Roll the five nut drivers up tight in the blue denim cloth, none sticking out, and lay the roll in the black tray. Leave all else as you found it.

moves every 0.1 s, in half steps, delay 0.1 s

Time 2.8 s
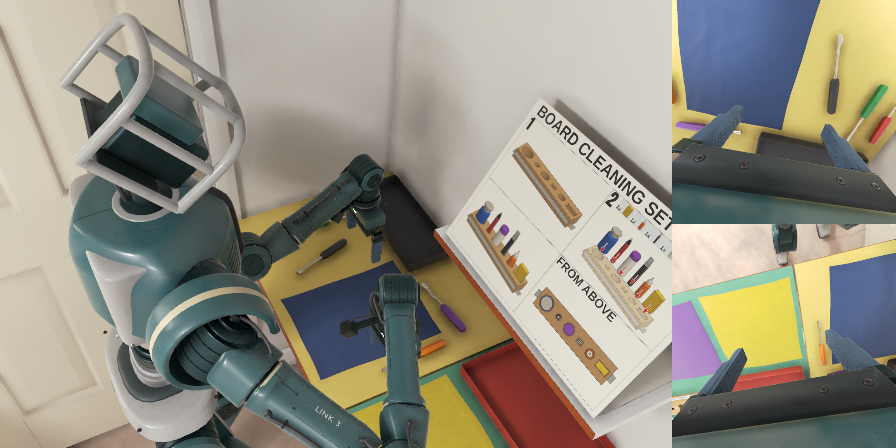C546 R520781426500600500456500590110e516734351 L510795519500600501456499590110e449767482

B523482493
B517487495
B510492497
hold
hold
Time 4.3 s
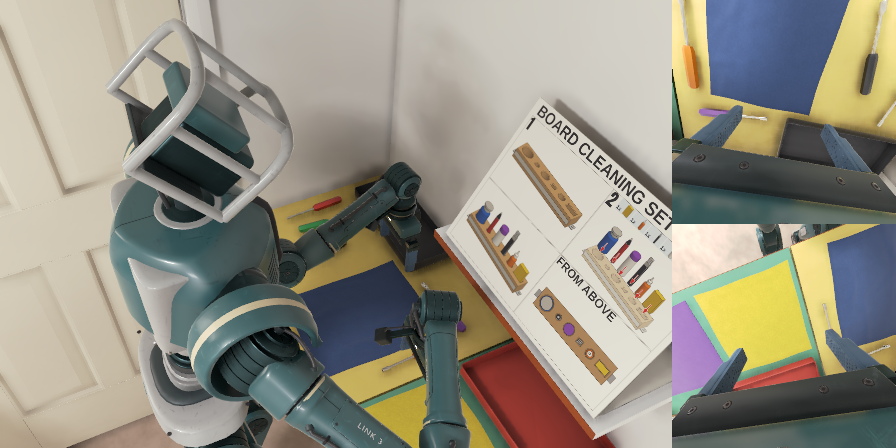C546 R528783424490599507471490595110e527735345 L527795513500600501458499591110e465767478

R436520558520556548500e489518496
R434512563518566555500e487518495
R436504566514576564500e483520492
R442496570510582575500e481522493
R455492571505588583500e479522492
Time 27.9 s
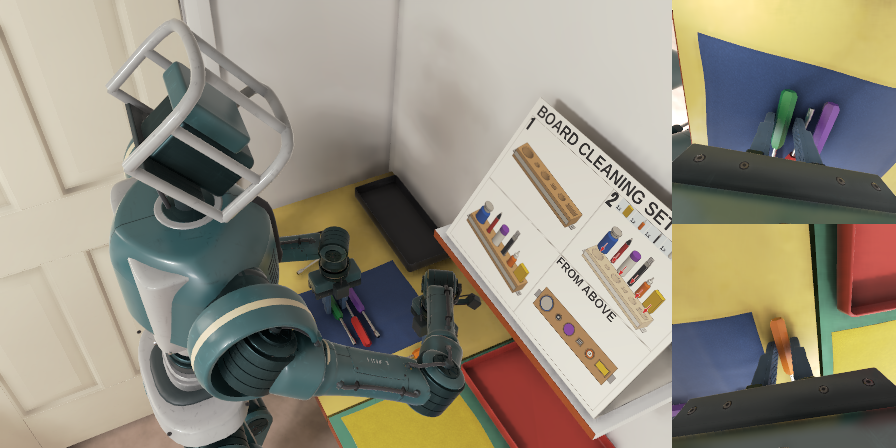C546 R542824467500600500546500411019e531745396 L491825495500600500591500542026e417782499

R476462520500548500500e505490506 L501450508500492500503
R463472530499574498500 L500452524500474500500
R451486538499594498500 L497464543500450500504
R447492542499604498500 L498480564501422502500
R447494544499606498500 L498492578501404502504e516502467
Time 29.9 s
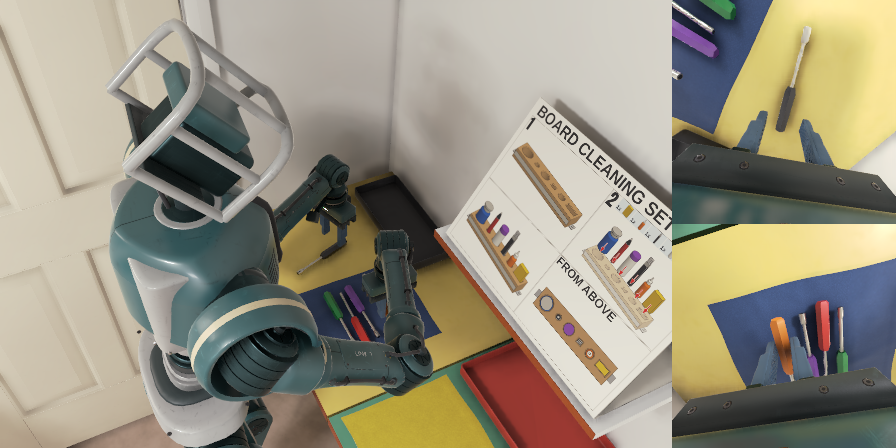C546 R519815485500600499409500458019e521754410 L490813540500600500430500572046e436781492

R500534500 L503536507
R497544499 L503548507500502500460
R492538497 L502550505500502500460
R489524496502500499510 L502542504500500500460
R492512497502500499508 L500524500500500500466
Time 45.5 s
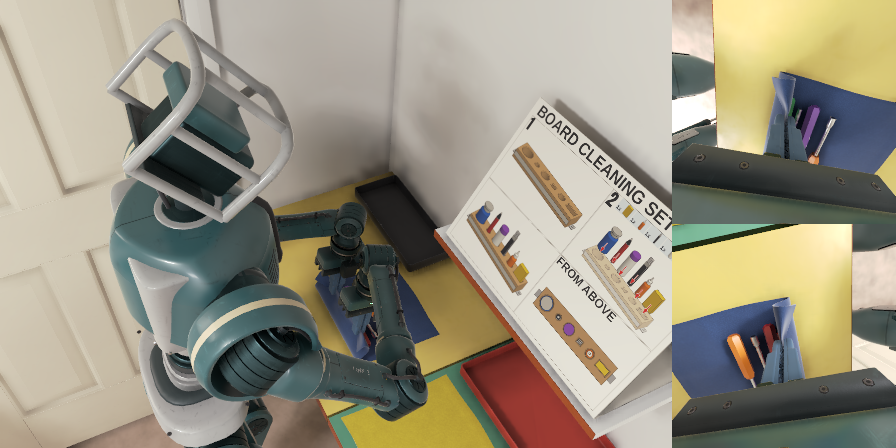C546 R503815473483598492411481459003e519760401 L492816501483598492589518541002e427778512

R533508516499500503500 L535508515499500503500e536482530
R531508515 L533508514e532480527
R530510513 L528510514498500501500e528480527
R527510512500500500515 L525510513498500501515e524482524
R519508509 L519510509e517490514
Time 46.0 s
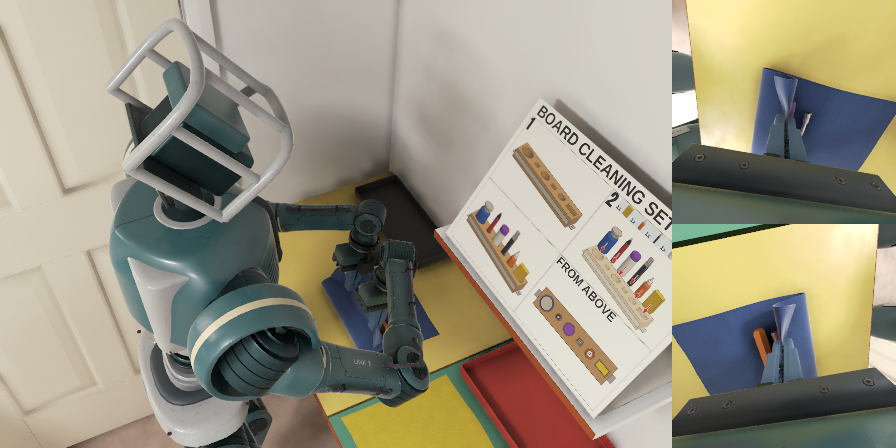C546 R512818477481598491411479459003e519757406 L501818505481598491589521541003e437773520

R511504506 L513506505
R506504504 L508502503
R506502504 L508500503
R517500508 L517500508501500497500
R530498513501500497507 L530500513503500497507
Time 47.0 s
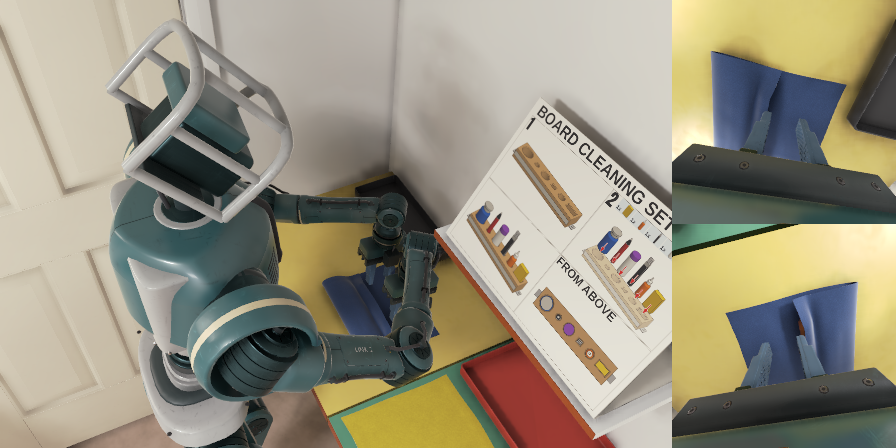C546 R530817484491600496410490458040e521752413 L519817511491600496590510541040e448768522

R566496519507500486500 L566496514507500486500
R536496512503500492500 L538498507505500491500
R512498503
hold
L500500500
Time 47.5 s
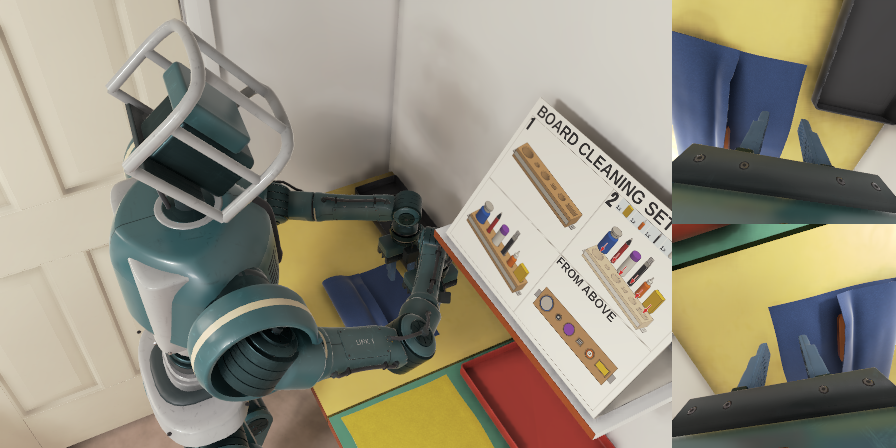C546 R541816488500600499409500458042e522748417 L530816514500600500591500542041e456765520

hold
hold
hold
R497502499
hold
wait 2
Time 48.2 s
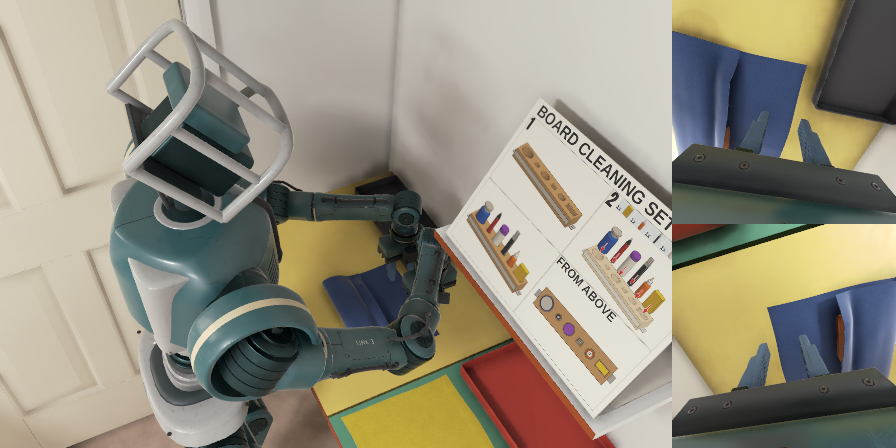C546 R541817488500600499409500458042e522748416 L530816514500600500591500542041e456765520

R497508499e500498496 L497508499
R494516496e500502496 L495518498
R491528495e495508498 L492532497
R491538495 L492540497
R495538498 L497538497
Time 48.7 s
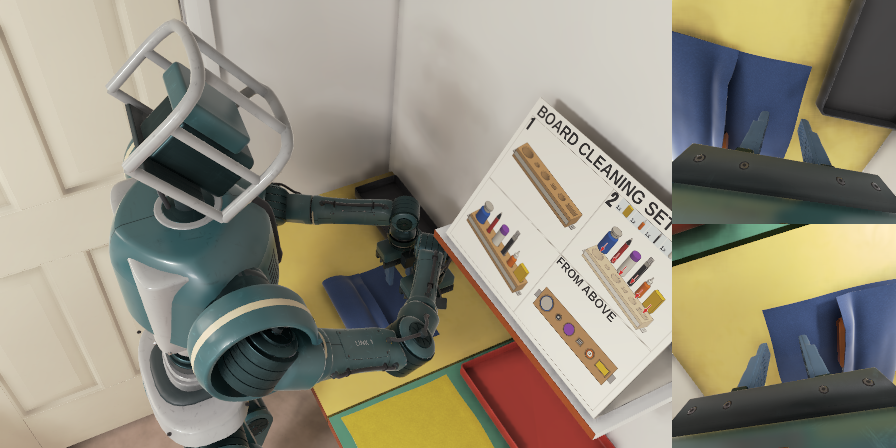C546 R539821487500600500409500458042e522749416 L529821513500600500591500542041e455766520

R497530499500500500493 L499528498500500500493
R497516499 L497516499
R495506498502500499489 L495506498500500500485
R492502497 L492504497
R491502495500500500492 L489504496500500500490
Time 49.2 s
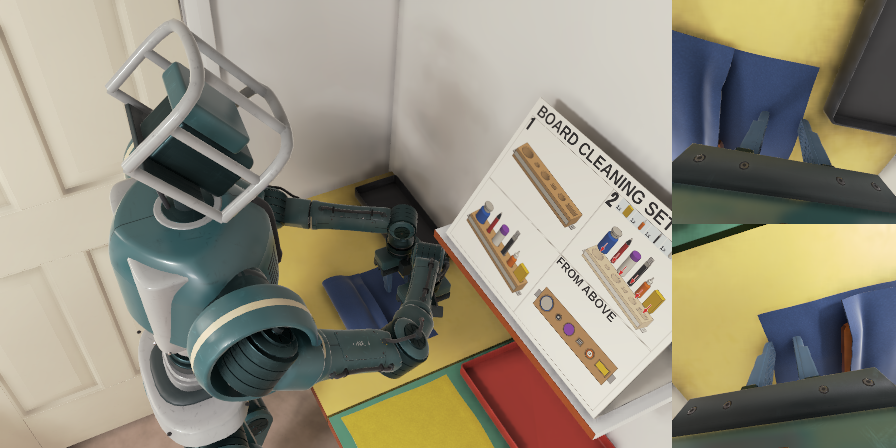C546 R538826487500600500409500458026e519751417 L529826513500600500591500542041e454767518

R491502495 L488504497500500500490
R491502495498500501491 L488504497499500503490
R494502496 L490504498499500503490
R494502496500500500495 L490504498500500500490
R491502495 L490504498500500500490
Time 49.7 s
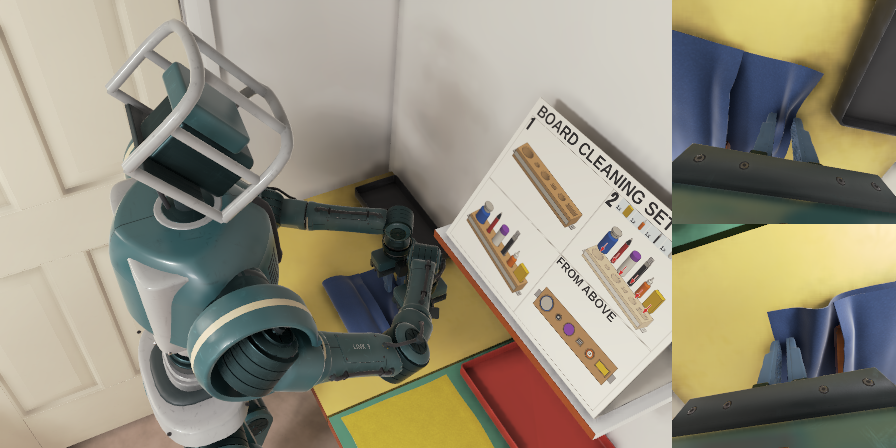C546 R536826486500600500409500458005e520752415 L526826512501600500591499541017e452768519

R491502495 L490504498499498503492
L493504499499498503494
R499502498 L493504499
hold
hold
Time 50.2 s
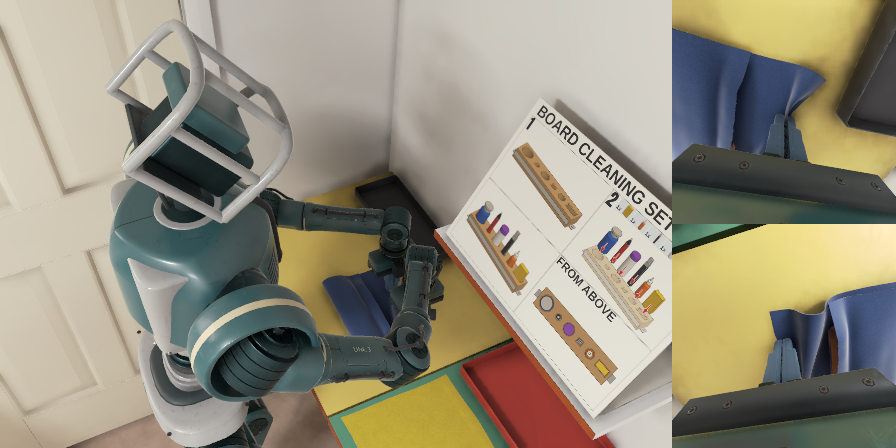C546 R535826485500600500409500458000e520753413 L525826511500600500591500542003e450769519

hold
R500494500500500500507
R500486500500500500526
R509476505
R514474507500500500530
R519490509
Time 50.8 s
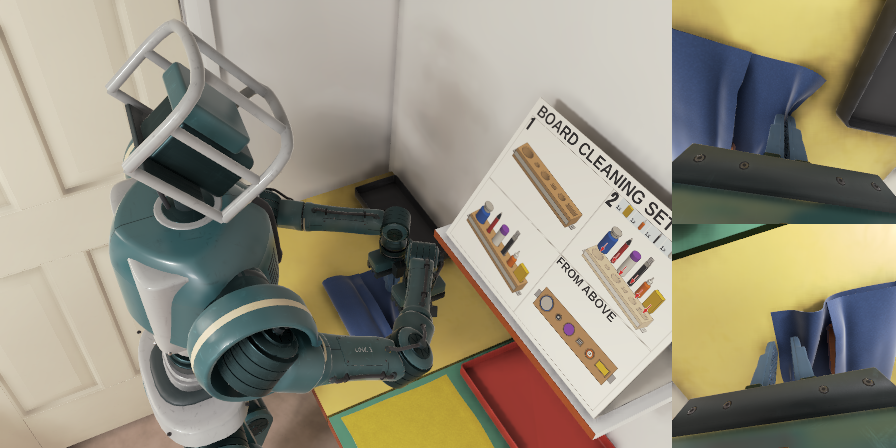C546 R536822485500600500409501458025e521752413 L525826511500600500591500542003e450769519

R519510509 L498504501
R514524507
R506530504500500500495
R500522500
R495508498500500500492
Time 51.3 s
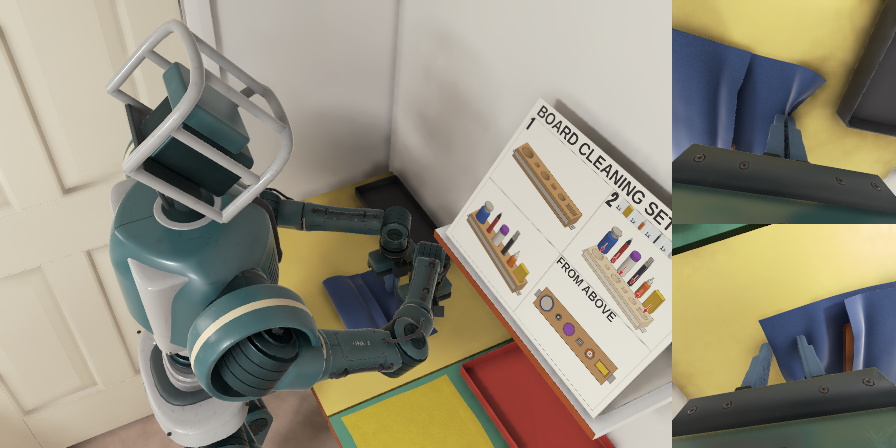C546 R539826487500600500409500458036e519751417 L525826511500600500591500542003e450769519

R493508494
R490508493498500501490
R490508493
R490508493498500501490
R490508493
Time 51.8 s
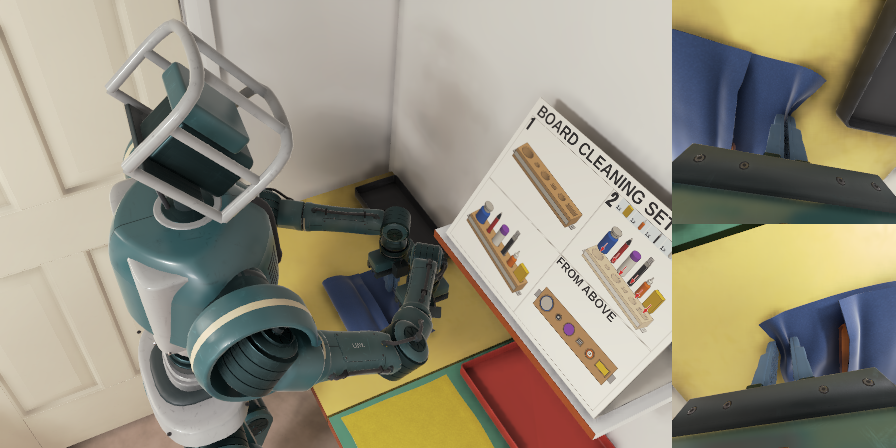C546 R537826486501600500409501458014e519752416 L525826511500600500591500542003e450769519

R490508493501500502497
R490508493
R490508493498502501500
R490508493
hold
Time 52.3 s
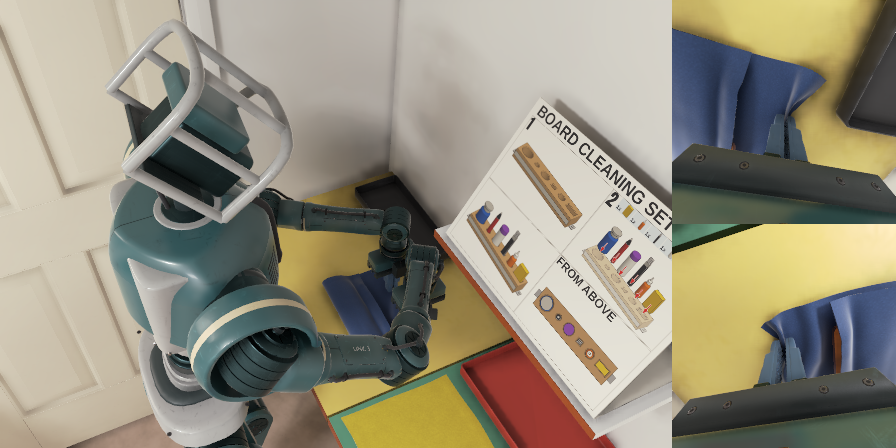C546 R535826486501600500409501459008e520753414 L525826511500600500591500542003e450769519

R496508495
hold
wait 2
Le496512477
Le495520454
Le497522444
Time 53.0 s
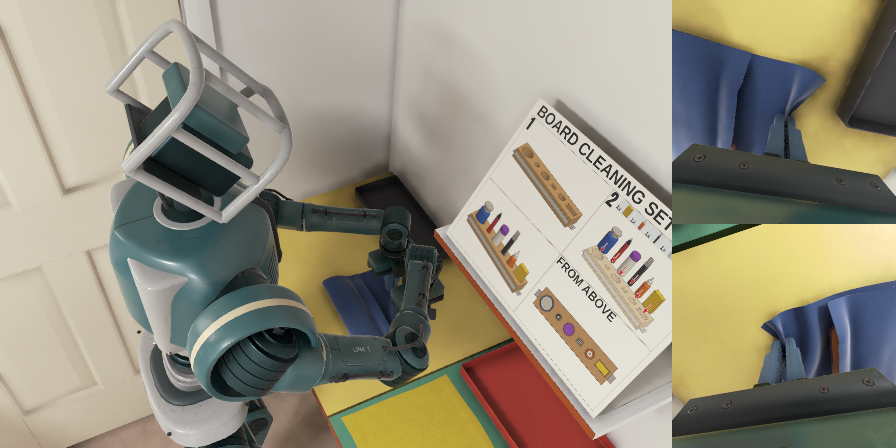C546 R535826485501600500409501458008e520753414 L525826511500600500591500542003e450770517

Le499520445
Le501518445
Le504514441
Le506510440
Le505504454
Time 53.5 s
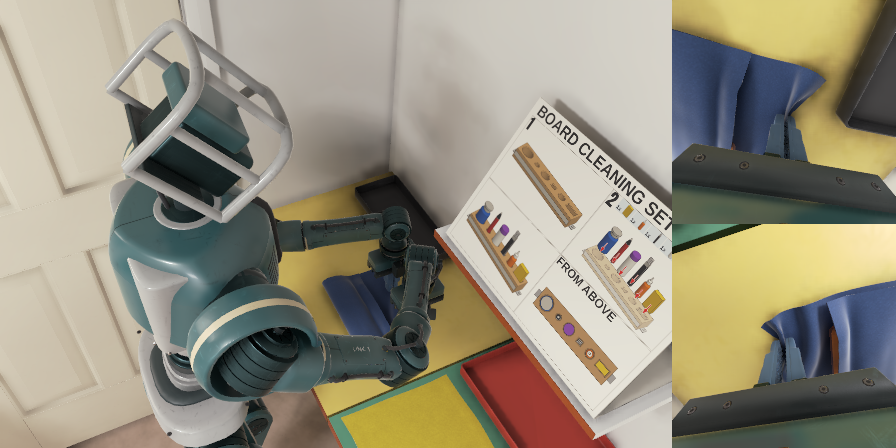C546 R535826485501600500409501458008e520753414 L525826511500600500591500542003e450775502

hold
hold
hold
R496500495500500500500 L494500501502500499500
R493488494501500497500 L488492499503500497500
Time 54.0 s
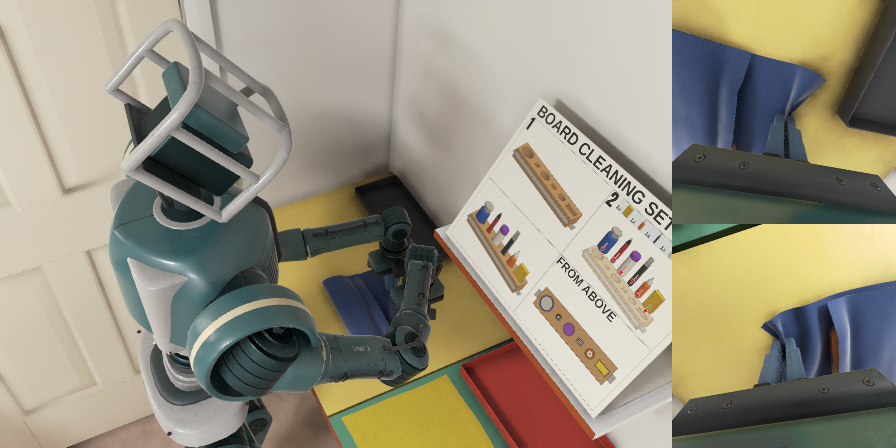C546 R535826485501600500409501458008e519753414 L525826511500600500591500542003e451775497

R486472493502500495500 L483474497502500495500
R480458489503500492500 L477460493504500494500
R472454486501500493500 L468456488504500494500
R464458483500500496500 L464460483
R457468482 L459468481
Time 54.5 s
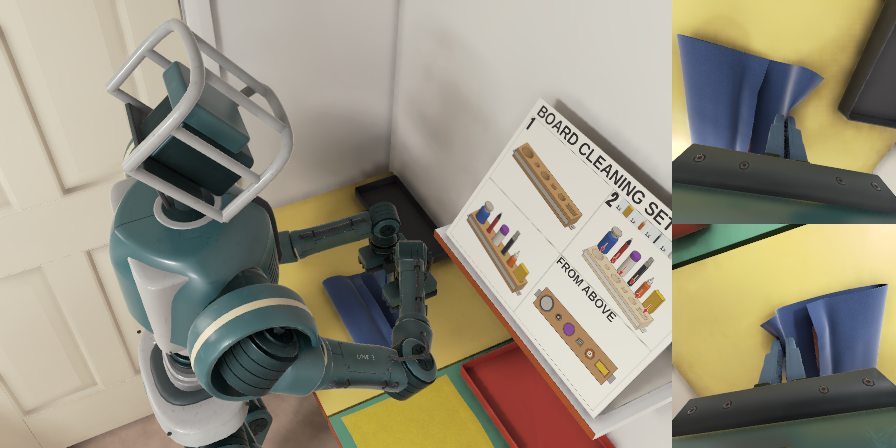C546 R530818483505600502409506459007e522753407 L519819509505600503591494542003e444778495

R453478479e505504478 L455478479500500500500
R450488477500500500500e503506479 L453488479
R450496477 L453496479
R452506480501498497500 L456504480501500497500
R457512482500498496500 L459510483502500495500e449508479
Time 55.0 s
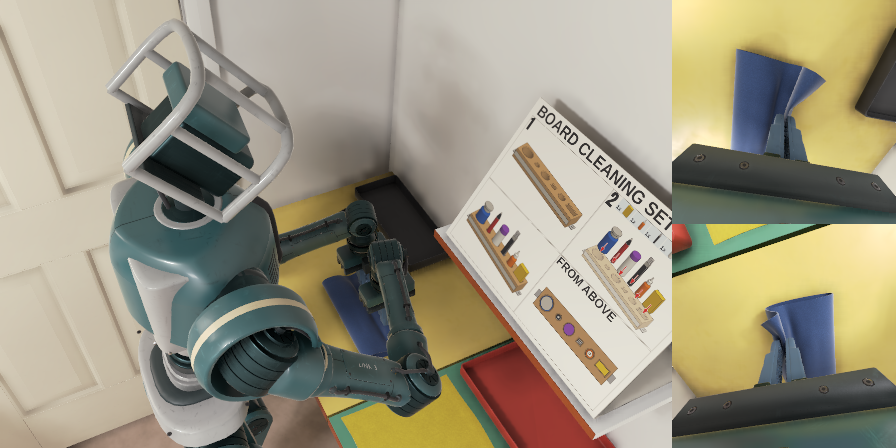C546 R518812477507600503409507459007e523755400 L507813504506600503591493541003e433781492

R461516482502500495500 L464516483504500494500
R468518484503500492500 L468518484504500494500
R472520486503500492500 L470518487504500494500
R474518490502500495511 L474518490502500495515
R476514491501500497500 L478514490
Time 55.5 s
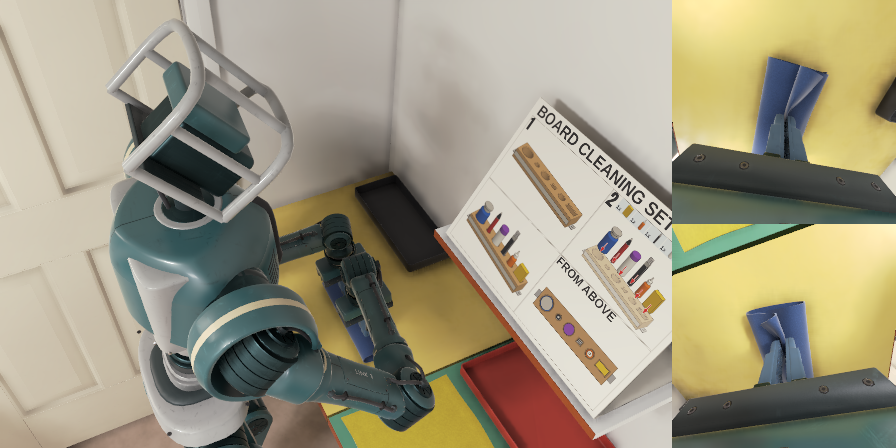C546 R508816472513599506410514458007e521759396 L498817499512599506590487541003e419783488

R483510492501500497500 L483510492501500497500
R491506495 L489506496
R494504496 L495504498500500500500
R489500494498500505500 L489502496498500505500
R481498491496500511500 L481498491496500511500
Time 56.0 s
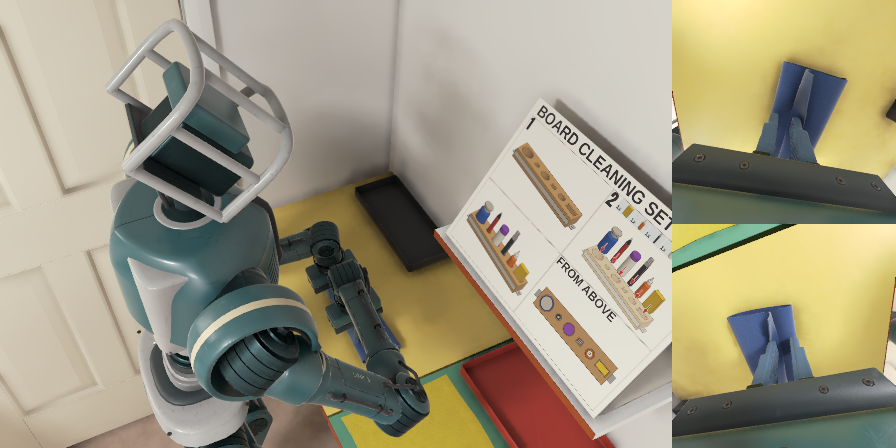C546 R503819471514599507410516459018e519761395 L494819497514599507590484541018e413783487

R478492490493500514500 L474490492493500514500
R481486487492500517510 L475484498492500517510
R495482485493500514500 L479484516493500514500
R513484481496500511522 L483486536496500511520
R526490479498500505500 L486492552
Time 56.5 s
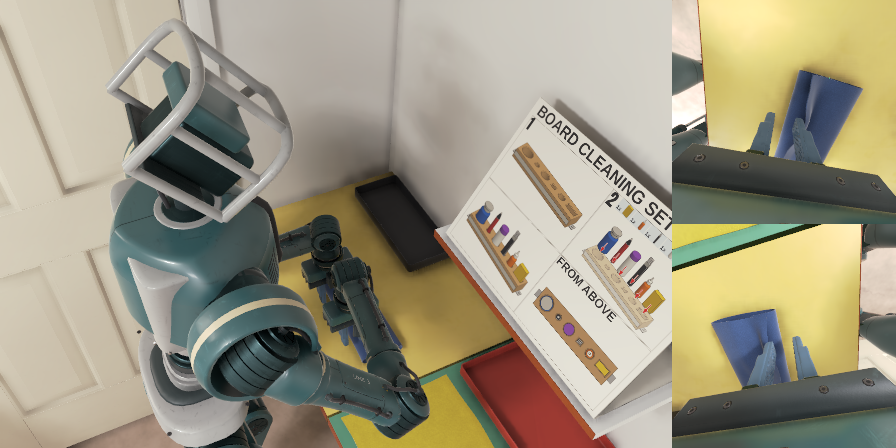C546 R499816467502600501409503458028e519761394 L488817497502600501591497541028e415783487

R532498479 L491498557499500503500
R524500485 L493500543e500500515
R514500492 L498500525
R505500498 L500500509
hold
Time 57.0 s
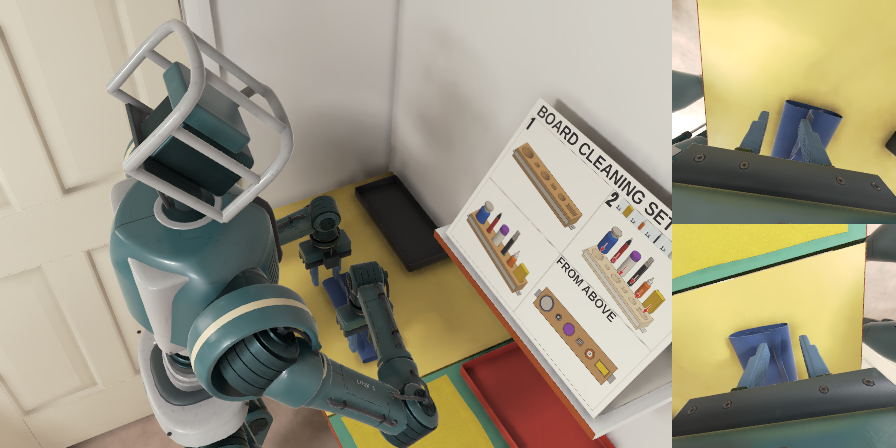C546 R506815463500600500409500458043e522759389 L486816509499600500591501541042e416783493

hold
hold
L500494500
L503488501500500500509
L514484507
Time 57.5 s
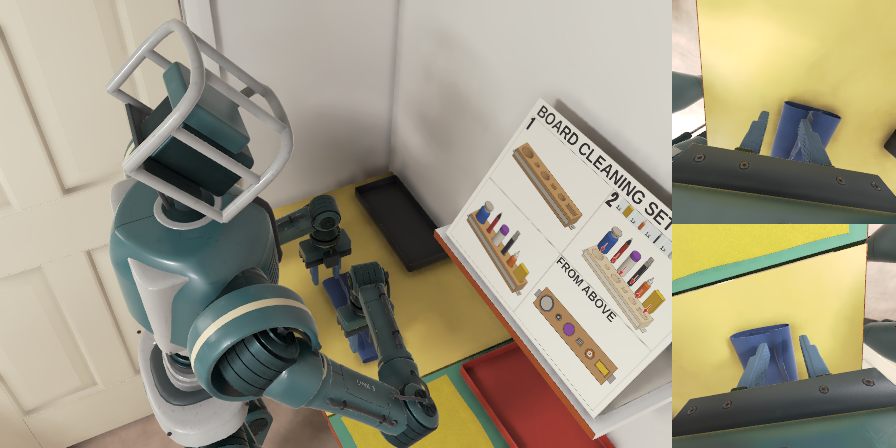C546 R506815463500600500409500458043e522759389 L486815509499600500591500542042e416783493

L524486509500500500516
L526502510
R502502499 L524520509
R503506501 L513530505
R505508502500500500504 L500532500500500500493
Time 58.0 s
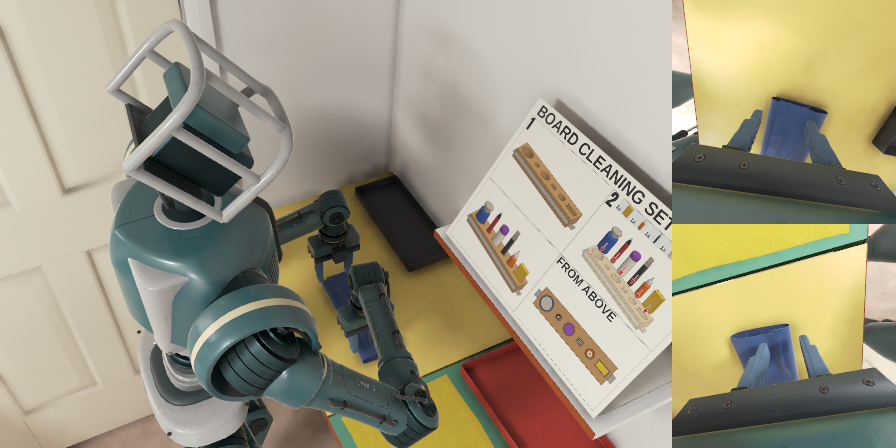C546 R506815463500600500409500458043e522759389 L491815512499600500591501542059e421782495

R506510504 L492524497
R508512503 L491512495500500500491
R506512504 L491504495
R505510502 L494502496
L495502498
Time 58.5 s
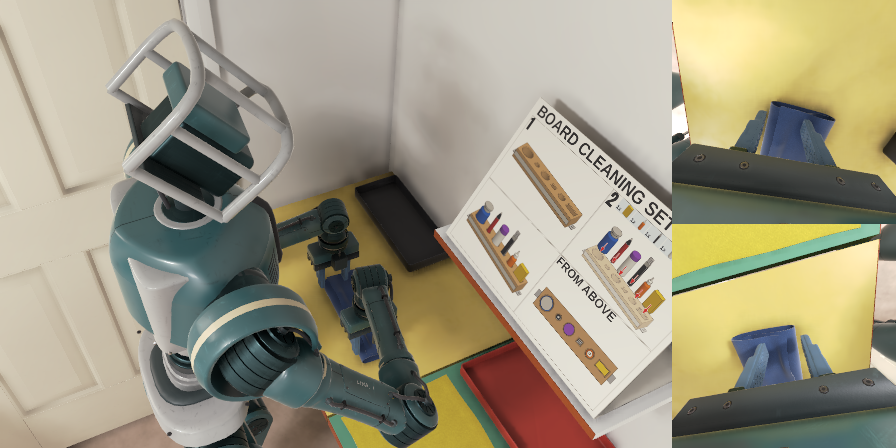C546 R508818464500600500409500458047e522760390 L490820511499600500591501542049e419783495

R501502502
hold
hold
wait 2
R500506500 L500506500
R500514500 L500514500
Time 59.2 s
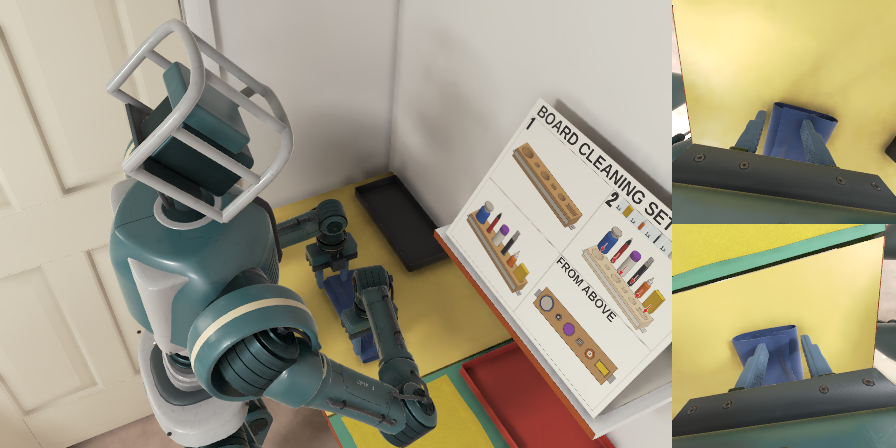C546 R508819464500600500409500458047e521760390 L489820511499600500591501542049e418783494

R500528500 L500524500
R500536500 L500530500
R502530499 L500528500
R502520499500500500492 L503520501499500498490
R504512500 L503514501500500500500
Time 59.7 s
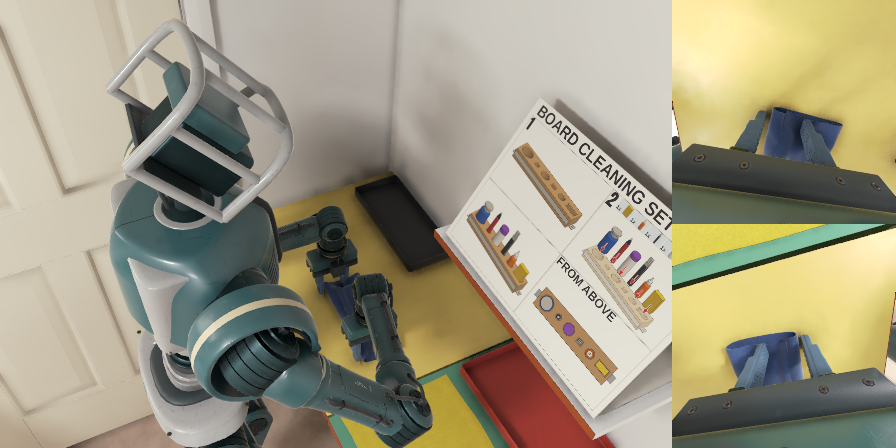C546 R508825464500600500409500458047e520761390 L489825511500600500591500541048e417783494

R506510499498500501488 L505514502499500503484
R507510501 L503514503
R504510500499502503490 L501514502498500505490
R507510501 L503514503
R508510499497500503492 L502514504497500503490
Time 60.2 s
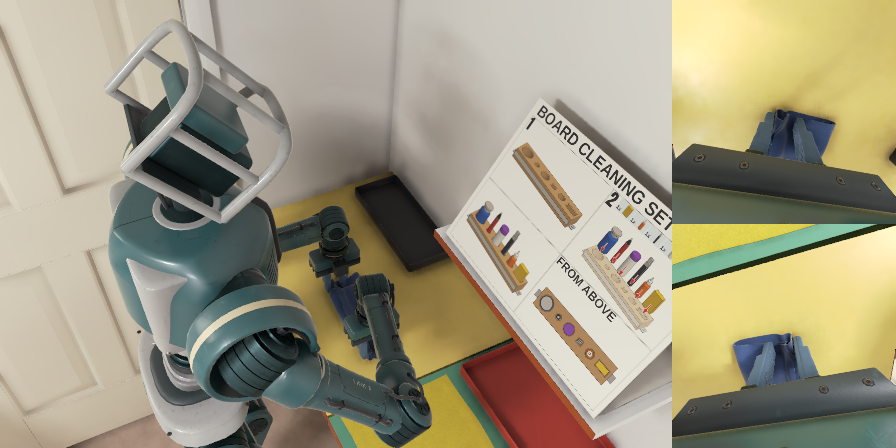C546 R510825465501600501409502458023e520761391 L492826512501600501591498542023e419783495

R509510500 L503514503499500503500
R508510499496500502492 L503514503500500504492
R511510500 L504514505500500504494
R509510500498500501495 L504514505499500503495
R511510500 L507514506e508500494
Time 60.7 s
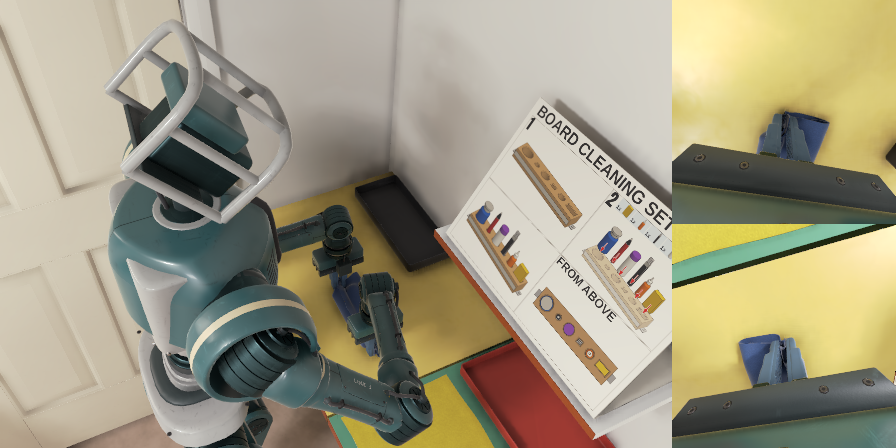C546 R511825466500600501409500458009e520761392 L493826512501600501591499541009e420782496

R511510500 L507514506
hold
R505510498
hold
hold
hold
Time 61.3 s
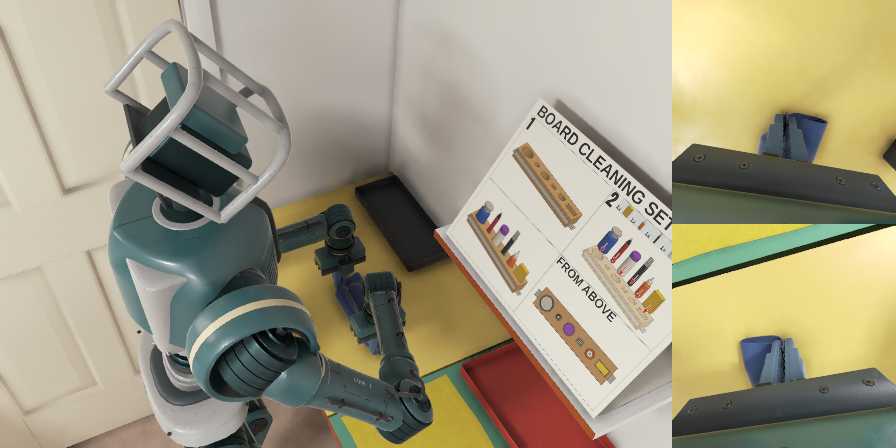C546 R513825467500600501409501458005e520760392 L494825513501600500591499541005e422782495

R504504498 L501508502
R504498500 L501502502
R505484502499500498500 L504488500500500500500
R504470505500500496500 L506472499503500497500
R505464506503500492500 L509464500504500494500
R506466508503500492500 L510466502503500492500
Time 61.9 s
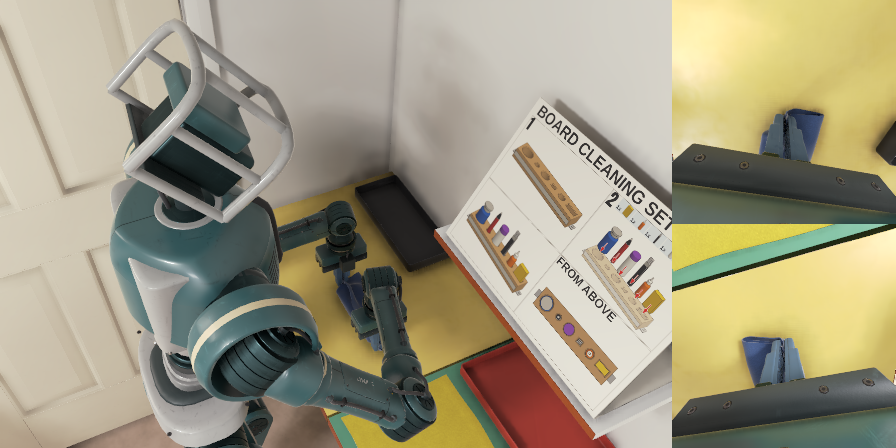C546 R514821467503600501409503458005e521759392 L495822512502600501591498541004e422783495

R505476506502500495500 L507476501502500495500
R503486503503500497500 L503488501501498497500
L501496502
hold
hold
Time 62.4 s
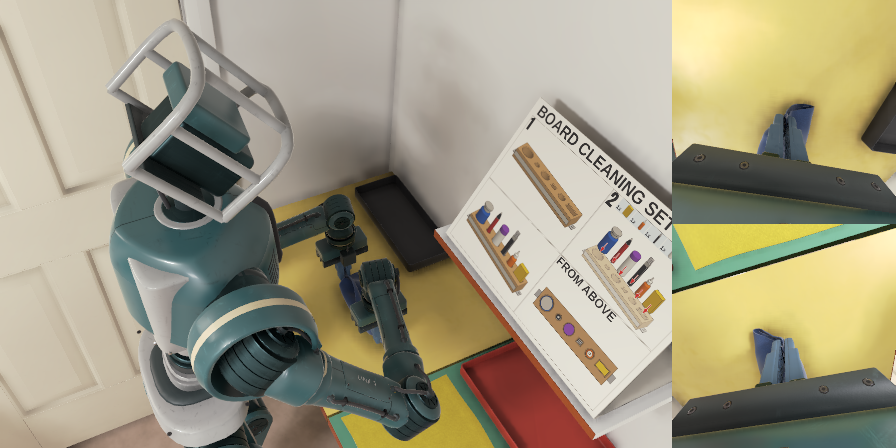C546 R514816468506600503409507458005e523758392 L497817513506600503591494542004e423782495

R500500500
hold
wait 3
R503492501501500497500 L501494502501500497500
R504484505502500495500 L504484505504500494500
R509472511503500492500 L509472509505500491500
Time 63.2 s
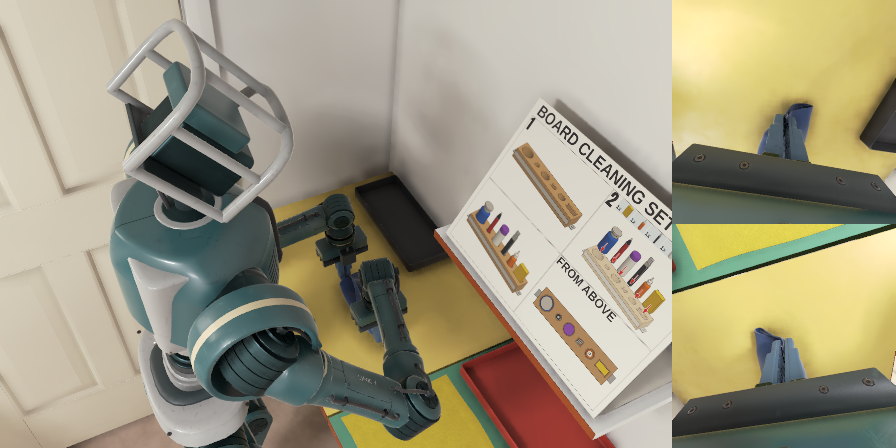C546 R515815469508600504410508458005e523758392 L497816513507600503591492542004e422782495

R513462518506500489500 L512464517506500489500
R518460529509500487500 L517462527507500486500
R520466539513498485500 L519464537508500483500
R523472551515496484500 L520472550507500481500
R525480561518496485500 L523478560509500481500e497498517
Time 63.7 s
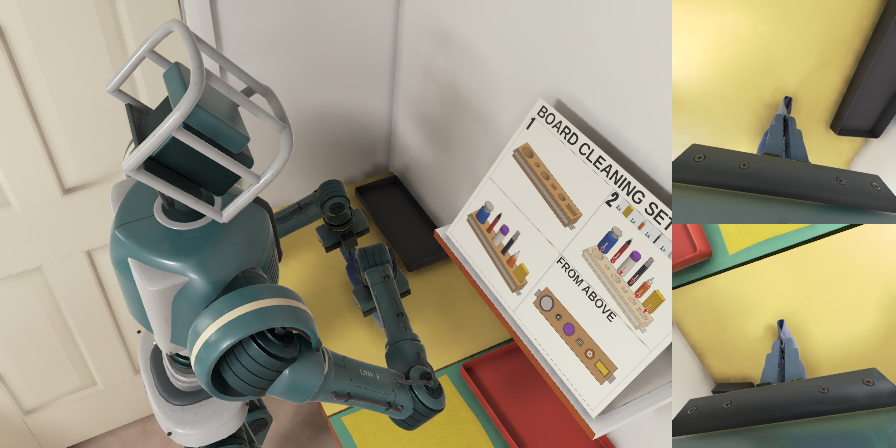C546 R519806476518598512411522459005e525755395 L501807520519598509589479541004e422782499

R527484569519496485500 L523484566509500481500
R528484571521496484500 L524486568510498478500
R526486572521494484500e499488531 L524486568510498478500
R528486571521494484500 L523486566509500481500
R527486569521494484500 L523486566509500481500
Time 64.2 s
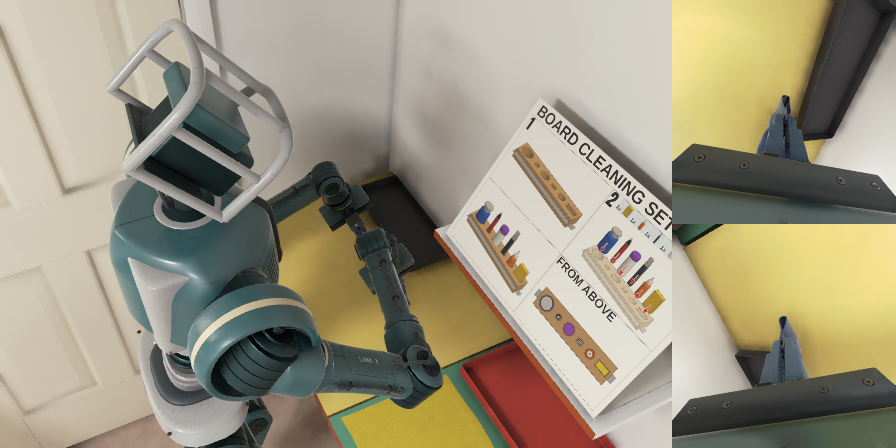C546 R526802495531590530418541461005e524753403 L507803538537591517583459539004e421781504

R525488565519494485500 L522486563509498481500
R519490551515494489500 L517490547506498484500
R513492534509496491500 L512492532504500489500
R505494515505498496500 L505496515504500494500
R502498504
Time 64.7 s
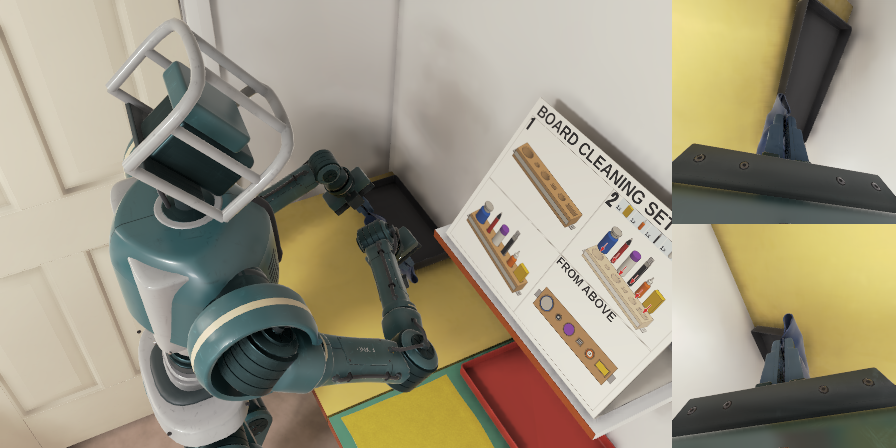C546 R531799508538582542424554463005e523751410 L512800551548585522576447537004e421779510

hold
hold
hold
R500498500
hold
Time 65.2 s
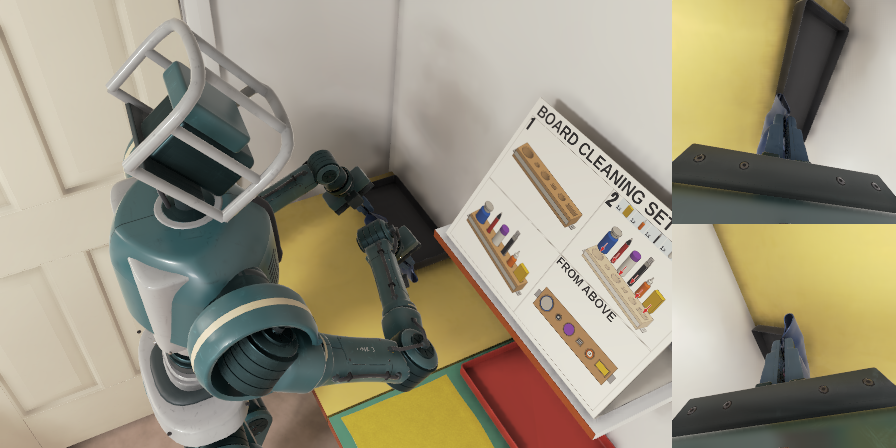C546 R531799508538582543424554463005e523751411 L512800551549584523576446536004e420779510

hold
Re504502498 L500498500e506508499
Re506508499 Le509514500
R500498500e506514499 Le509518505
Re506516499 Le510522507
